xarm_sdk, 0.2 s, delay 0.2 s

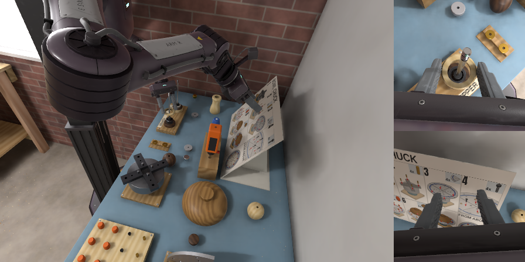R 520 -244 318, 75 0 -67, -1 -100 0, 50. L 255 1 109, 26 -57 -78, -91 -42 0, 51. Base. Camera 253 -761 680, 13 73 -67, 99 -11 8
right.set_servo_cartesian([520.5, -243.9, 318.0, -179.7, -48.2, -0.5])
right.set_gripper_position(389)
left.set_servo_cartesian([255.3, 0.9, 109.1, 179.7, -38.4, -65.3])
left.set_gripper_position(394)
base.move(0.0, 0.0, 0.0)

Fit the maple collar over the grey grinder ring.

right.set_servo_cartesian([520.6, -243.8, 318.0, -179.7, -48.2, -0.5])
left.set_servo_cartesian([255.0, 2.1, 68.0, 179.8, -38.4, -65.2])
left.set_gripper_position(355)
